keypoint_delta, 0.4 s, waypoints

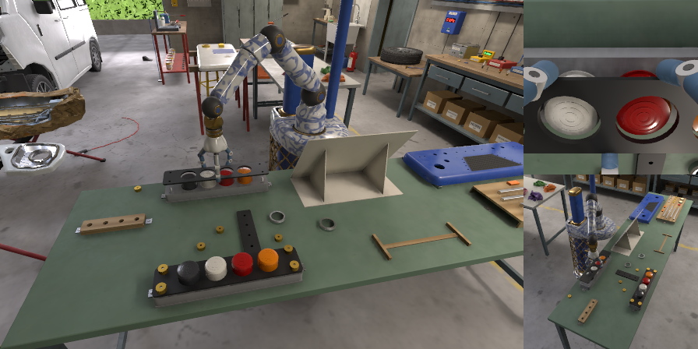R -168 608 924, -1 100 0, 95 1 -32, 103, tips 0 -56 147, 47 23 147, -62 34 146. Base. Camera 700, 1 57 82, 100 -1 0

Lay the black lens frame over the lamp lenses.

R500516499514499496486499505t500506500i489500499m518490502 B500500500
